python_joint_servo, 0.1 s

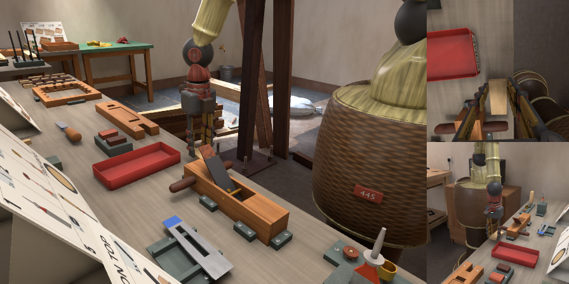R joints 61 32 25 101 0 22 -140, 286 -456 828, 0 0 -100, -98 19 1, 43. Torso joints 267. Camera 852 52 1209, -70 -57 -43, -63 78 2
arm.servo_j([1.060, 0.550, 0.442, 1.766, -0.004, 0.384, -2.440])
arm.gripper.move(0.043)
torso.move(0.267)

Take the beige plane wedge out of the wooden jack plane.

arm.servo_j([1.058, 0.585, 0.457, 1.746, -0.014, 0.351, -2.427])
arm.gripper.move(0.032)
